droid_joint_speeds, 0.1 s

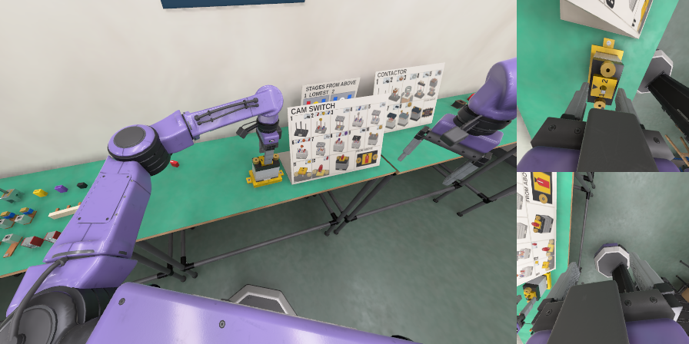R joints 148 61 46 97 76 119 -153, 480 -361 258, 0 0 -100, -64 -76 0, 94. L joints 98 18 87 70 -46 -113 25, 578 60 133, -1 1 -100, -90 -43 0, 51. Torso joints 727. Base. Camera 126 12 587, 63 10 -77, 16 -99 0

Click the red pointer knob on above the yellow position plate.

[0.00, -0.02, 0.01, -0.02, 0.01, 0.01, -0.01, 0.00, 0.10, 0.66, -0.12, 0.60, 0.04, 0.07, 0.83, 0.69, -0.006, 0.000, 0.000, 0.00]
